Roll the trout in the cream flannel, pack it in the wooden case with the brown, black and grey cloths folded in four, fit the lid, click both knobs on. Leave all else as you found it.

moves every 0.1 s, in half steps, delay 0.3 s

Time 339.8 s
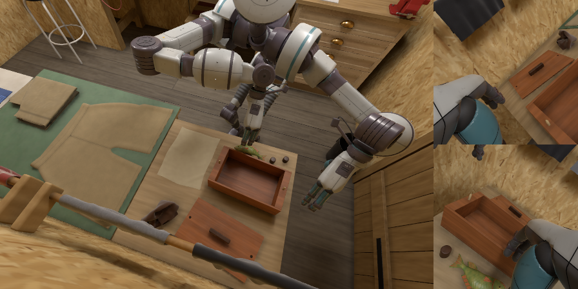C561 R540691364500600500469500405075t521511653i530606655m506606654e434635416 L585669299499600499559501581119t521513652i530370654m506370654e680684365

R500498500t500501500i500503500m500502500
Rt503520500i500503501m500519500
Rt502522501
Rt502522500i500502501m500517499
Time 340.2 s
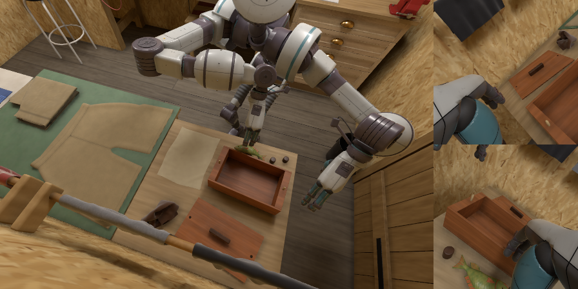C561 R540691364500600500469500405076t521512653i530607655m506608655e434636416 L585669299499600499559501581119t521513652i530370654m506370654e680684365

Rt502517500i500504501m500509500
Ri500504501m500505500
Ri500505500
Ri500507500
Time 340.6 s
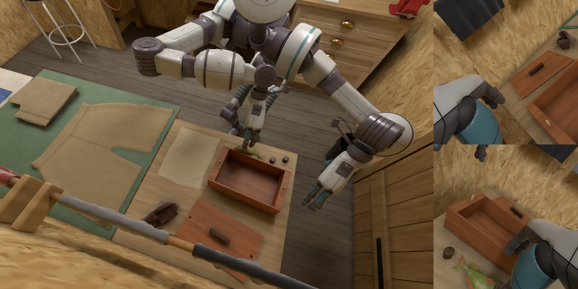C561 R540691364500600500469500405062t525539654i530612656m506629655e434636416 L585669299499600499559501581119t521513652i530370654m506370654e680684365

Ri500507499
Ri500507499
Ri500509498
hold
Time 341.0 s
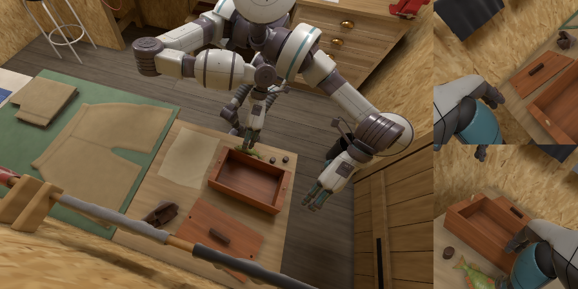C561 R540691364500600500469500405062t525542654i530620656m506630655e434636416 L585669299499600499559501581119t521513652i530370654m506370654e680684365

Ri500505499
R500502500
R505514510
R509530521i500501500
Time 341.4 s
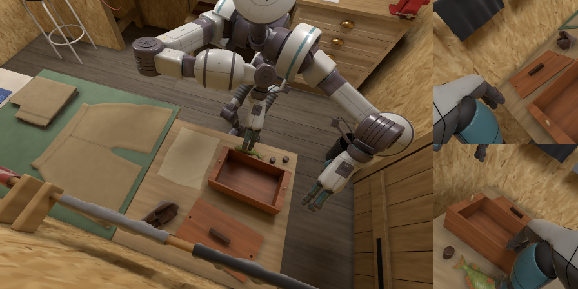C561 R540691364500600500469500405066t525542654i530628654m506630655e434636416 L585669299499600499559501581119t521513652i530370654m506370654e680684365

R511542521i500499501
R510550519i500499500
R508556514
R503556508i500501500
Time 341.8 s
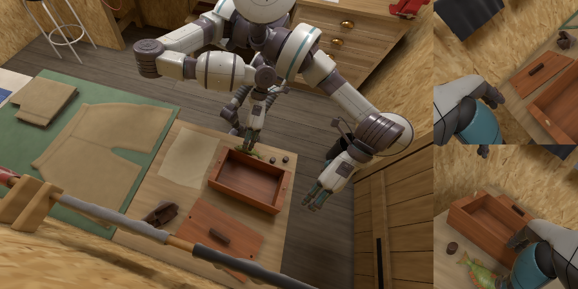C561 R542698368500600500469500405067t525542654i530629654m506630655e435639415 L585669299499600499559501581119t521513652i530370654m506370654e680684365

R500550504i500499501
R499542502i500499501
R500524500i499500500
Ri500501500
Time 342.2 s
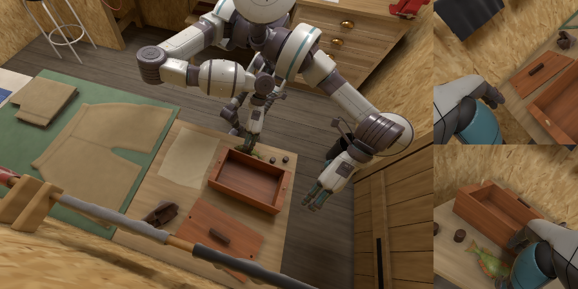C561 R542709370500600500469500405067t525542654i530629654m506630655e436645413 L585669299499600499559501581119t521513652i530370654m506370654e680684365

hold
hold
R500508500i500501500
R500516500
R500522500
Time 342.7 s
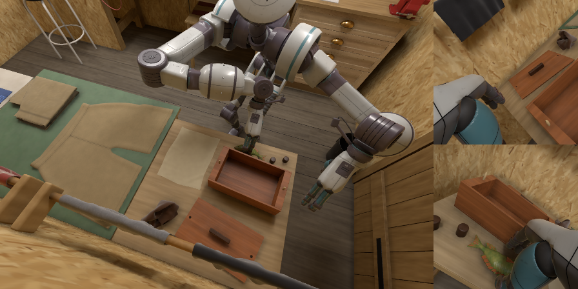C561 R542711369500600500469500405067t525542654i530629654m506630655e436647413 L585669299499600499559501581119t521513652i530370654m506370654e680684365

R500524500
R500522500
R500516500
R499510502
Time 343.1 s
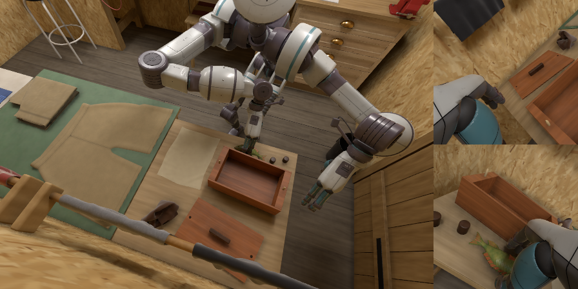C561 R542716370500600500469500405066t525542654i530628654m506630655e436650413 L585669299499600499559501581119t521513652i530370654m506370654e680684365

hold
R500500500
hold
Rt501512498i500504499m500493501
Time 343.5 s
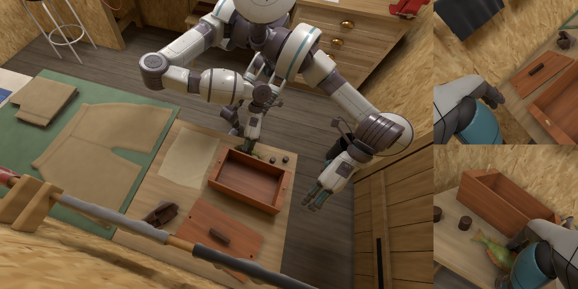C561 R542718370500600500469500405066t525542654i530628654m506630655e436651413 L585669299499600499559501581119t521513652i530370654m506370654e680684365

Rt502514496i501504499m500492501
Rt502514496i501503499m500492501
Rt502513495m500492501
Rt502513495i500502499m500492500
Rt501512495m500492500
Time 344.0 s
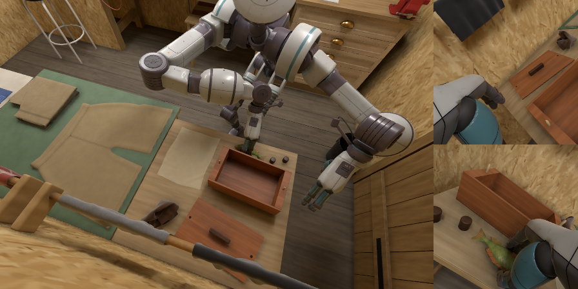C561 R542718370500600500469500405050t527557650i531632653m506622656e436651413 L585669299499600499559501581119t521513652i530370654m506370654e680684365

Rt501512495m500492500
Rt500512495i500504499m500492500
Rt500512494i500504499
Rt499512494
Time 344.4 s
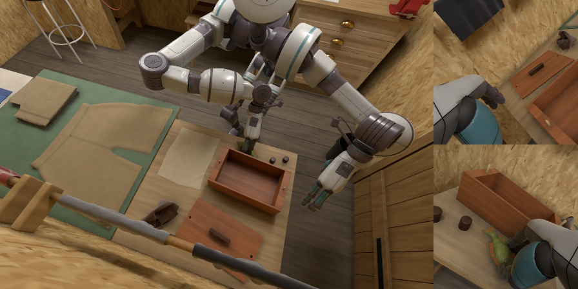C561 R542718370500600500469500405037t528566647i530630653m506616656e436651413 L585669299499600499559501581119t521513652i530370654m506370654e680684365

Rt499512493i500498501
Ri500501500
Rt500510493
hold
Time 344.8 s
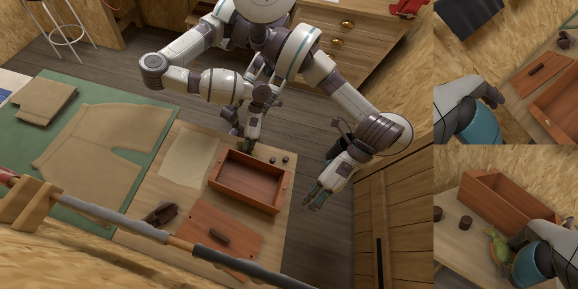C561 R542718370500600500469500405029t527573644i530632653m505613656e436651413 L585669299499600499559501581119t521513652i530370654m506370654e680684365

R501492503
R500484504t499498500i500503499
R500478504t498496501
R500476504t498495501
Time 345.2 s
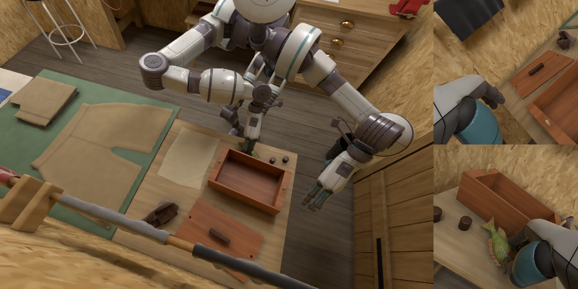C561 R542717370500600500469500405026t527576641i530633653m505613656e436651413 L585670299499600499559501581119t521513652i530370654m506370654e680684365

R501476503t499496501m500497500
R501480503t500501499m500497500
R501488503t502506496
Rt502507496
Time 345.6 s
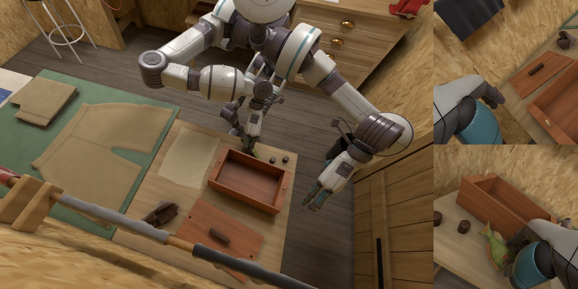C561 R543712371500600500469500405031t526571643i531635651m506609656e436648413 L585669299499600499559501581119t521513652i530370654m506370654e680684365

Rt501506496
hold
hold
hold
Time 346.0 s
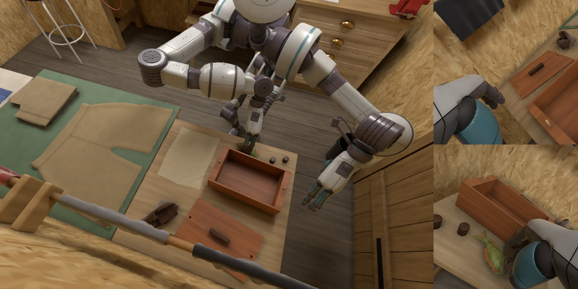C561 R543711371500600500469500405023t527578638i531635651m506607656e436647413 L585669299499600499559501581119t521513652i530370654m506370654e680684365

R501500496500506500500t495451515i499467504m500493499
R503498493500512500500t495439516i499470504m500496499
R504498491500514500500t496447511i500483501m500502499
R504498489500516500500t498465502i500501499m500508500
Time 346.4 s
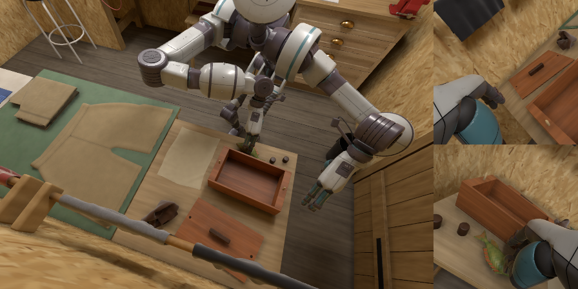C561 R543711371500600500466500406035t524554648i530615656m506603655e437647412 L585669299499600499559501581119t521513652i530370654m506370654e680684365

R504496489500520500500t499478500i500507499m500510500e528472483
R505496487499522502500t500483500i500509500m500510500e530448482
R505496487499520502500t500489500i500508500m500508500e536440484
R504496489502518501500e535444487
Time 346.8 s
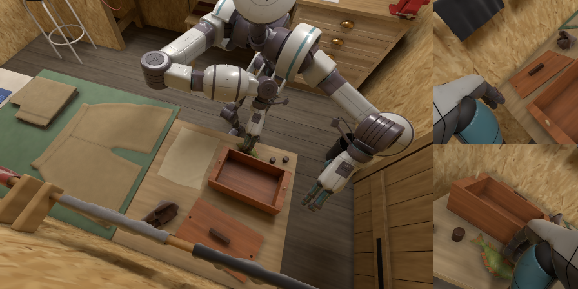C561 R544710368501600500454500411086t521506654i530612655m506612655e441645409 L584669299499600499559501581119t521513652i530370654m506370654e680684365

R504496491500516500500e525462490
R501498492500512500500e518488492
R500498496500508500500e508502495
R501498498
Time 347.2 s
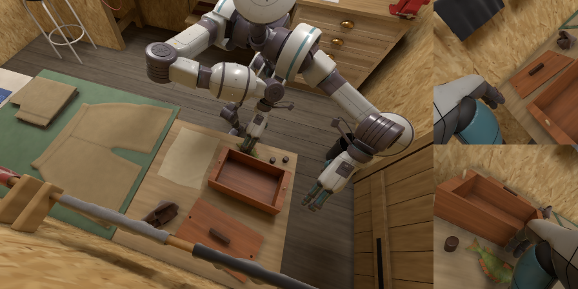C561 R545710366500600500442500418100t521497654i530618655m506618655e448634406 L585670299499600499559501581119t521513652i530370654m506370654e680684365

hold
hold
hold
R500506500
R500512500
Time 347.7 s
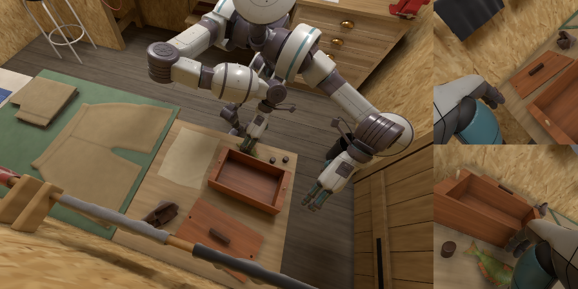C561 R545709365500600500440500420100t521497654i530618655m506618655e449634406 L585669299499600499559501581119t521513652i530370654m506370654e680684365

R500516500
R500518500
R500522500
R500522500
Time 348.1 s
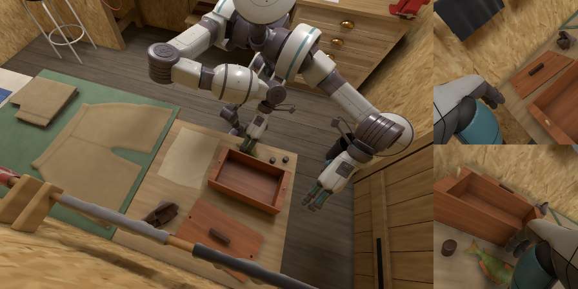C561 R545711365500600500440500420100t521497654i530618655m506618655e449635405 L585669299499600499559501581119t521513652i530370654m506370654e680684365

R500522500
R500520500
R500516500
R500514500
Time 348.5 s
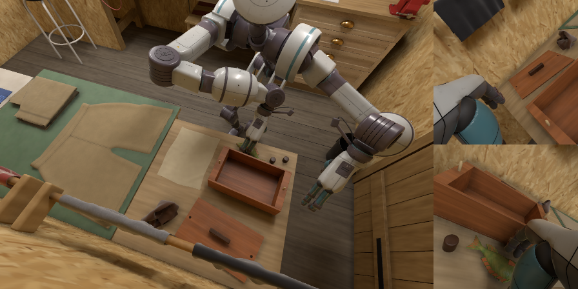C561 R545716365500600500440500420100t521497654i530618655m506618655e449638405 L585669299499600499559501581119t521513652i530370654m506370654e680684365

hold
hold
hold
R500502500
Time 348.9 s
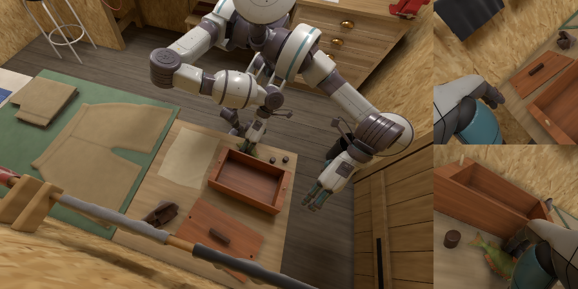C561 R545719365500600500440500420100t521497654i530618655m506618655e449640404 L585669299499600499559501581119t521513652i530370654m506370654e680684365

R500504500
hold
Rm500501500
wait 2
Rt500502500i500498500m500497500
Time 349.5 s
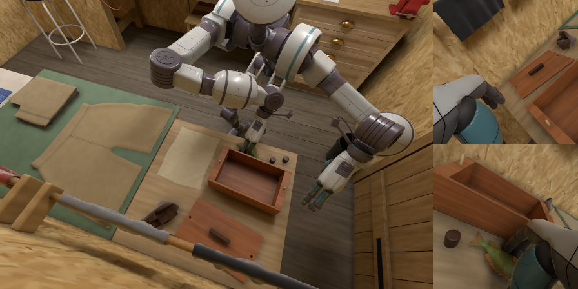C561 R545719365500600499440499420097t521499654i530616655m506617654e450640404 L585669299499600499559501581119t521513652i530370654m506370654e680684365

Rt500503500i500496500m500495500
Rt500503500
Rt500503500i500496500m500495500
Rt500503500i500496500m500495500
Rt500503500m500495500
Rt500503500i500496500m500495501
Rt500503500i500496500m500495501
Ri500496500m500495500
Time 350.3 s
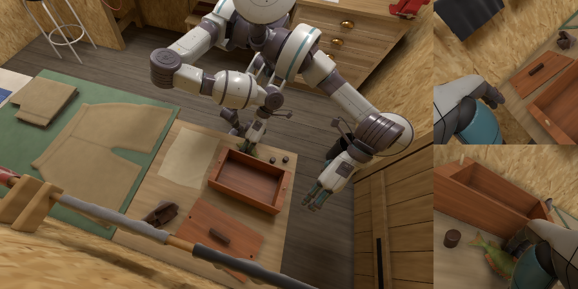C561 R545719365500600500440500420088t522504654i530611655m506612654e450640404 L585669299499600499559501581119t521513652i530370654m506370654e680684365

Rt500503500i500496500m500495500
Ri500496500m500495500
Rt500503500i500496500m500495500
Rt500503500i500496500m500495500
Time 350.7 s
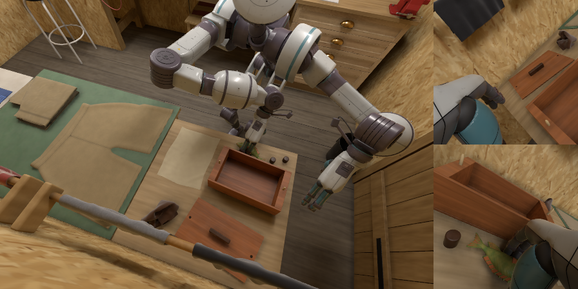C561 R545719365500600499440499420080t522507654i530606655m506609654e450640404 L585669299499600499559501581119t521513652i530370654m506370654e680684365

Ri500496500m500495500
Rt500503500i500496500m500495500
Rt500503500i500495500m500495500
Rt500503500m500495500
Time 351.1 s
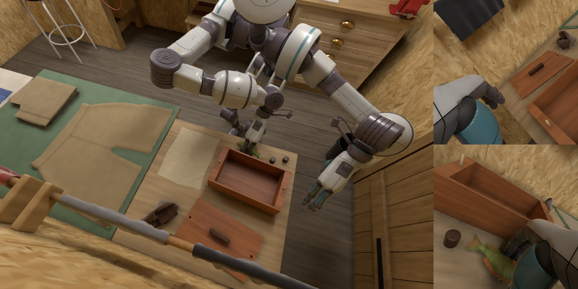C561 R545719365500600499440499420073t522510654i530602655m506604655e450640404 L585669299499600499559501581119t521513652i530370654m506370654e680684365

Rt500503500i500495500m500495500
Rt500504500i500495500m500495500
Ri500495500m500495500
Rt500504500i500495500m500495500
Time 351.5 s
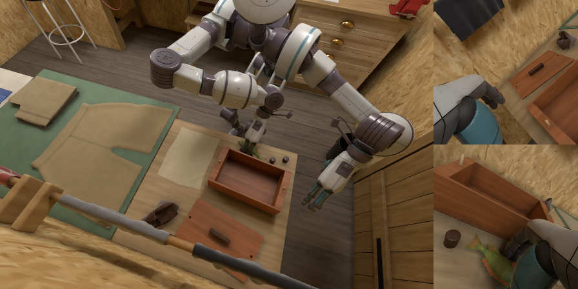C561 R545719365500600499440499420066t522513654i530600655m506598655e449640404 L585669299499600499559501581119t521513652i530370654m506370654e680684365

Rt500504500i500494500m500495500
Rt500504500m500495500
Rt500505500i500494500m500495500
Rt500505500i500494500m500495500
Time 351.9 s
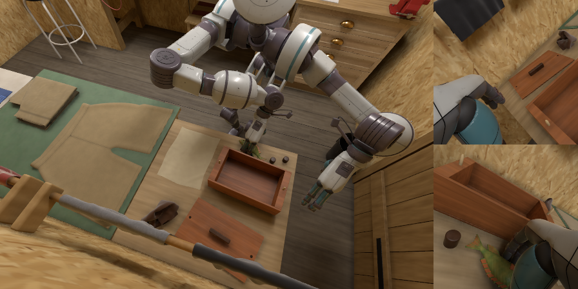C561 R545719365500600499440499420057t522517654i529596655m506592655e449640404 L585669299499600499559501581119t521513652i530370654m506370654e680684365

Rt500500499i500493500m500495500
Ri500493500m500500499
Ri500492499
Ri500492499m500501500
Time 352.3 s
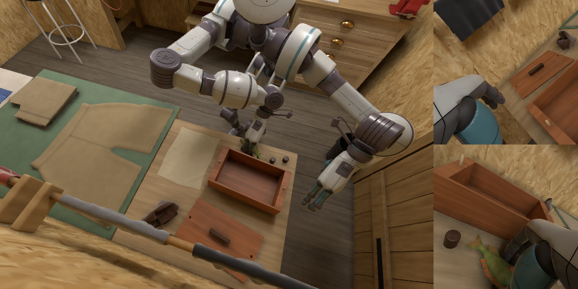C561 R545719365500600499440499420049t522520654i529592655m506587655e449640404 L585669299499600499559501581119t521513652i530370654m506370654e680684365

Rt500506500i500495499m500498500
Rt501514499i500493498m500495499
Rt501520497i500489497m500493498
Rt501519497i500487497
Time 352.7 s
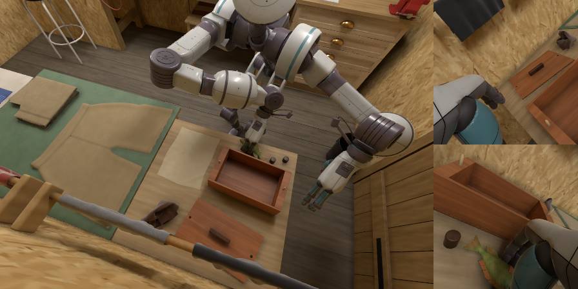C561 R545719365500600499440499420049t521518653i529588655m506588654e449640404 L585669299499600499559501581119t521513652i530370654m506370654e680684365

Rt501519497
Rm500493498
hold
hold
hold
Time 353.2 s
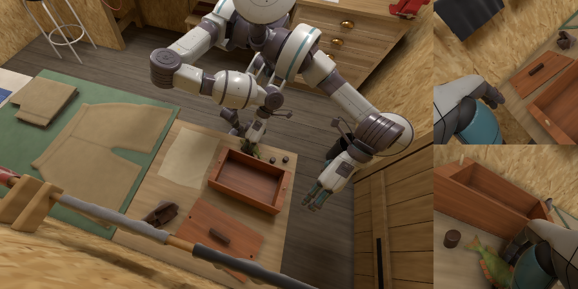C561 R545719365500600499440500420046t521521653i529588655m505587654e449640404 L585669299499600499559501581119t521513652i530370654m506370654e680684365

R500494500
R500486500
R500478500
R500474500
R497472501500498500500
R495472502500496500500
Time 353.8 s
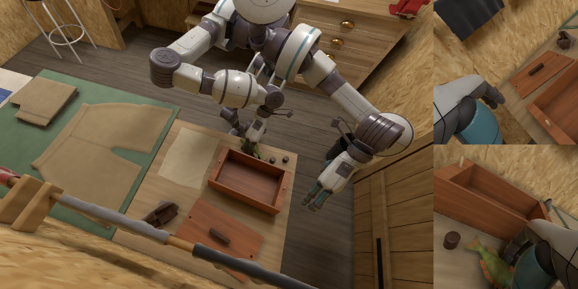C561 R545717365500600500440500420046t521521653i530588655m505586654e449638405 L585669299499600499559501581119t521513652i530370654m506370654e680684365

R492474503
R492476505500496500500
R490478505
R490482503500498500500
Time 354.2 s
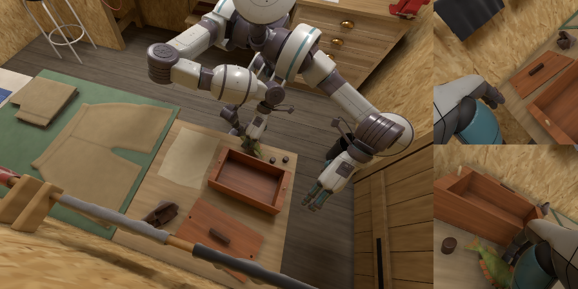C561 R543710366500600500442500418046t521521653i530588655m505586654e447635406 L585669299499600499559501581119t521513652i530370654m506370654e680684365

hold
hold
R500500500
hold
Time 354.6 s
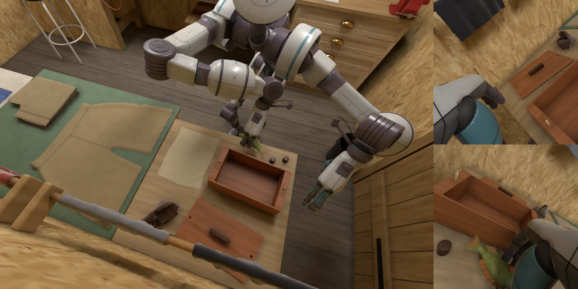C561 R542707367500600500443500418046t521521653i530588655m505586654e445632408 L585669299499600499559501581119t521513652i530370654m506370654e680684365

R497498501
R485494507500496500500
R472490513500492500500
R462486516500492500500
R458484516500492500500
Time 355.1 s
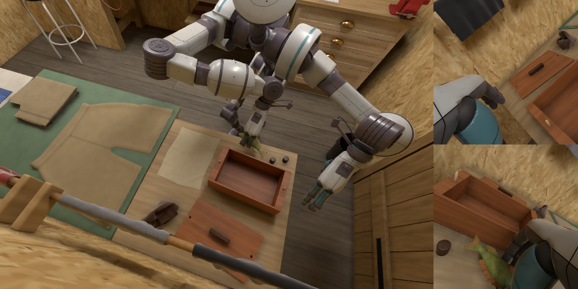C561 R540706367500600500445500416046t521521653i530588655m505586654e443632410 L585670299499600499559501581119t521513652i530370654m506370654e680684365

R455484517500490500500
R451484518500488500500
R446486518503488499500
R444488519503488499500
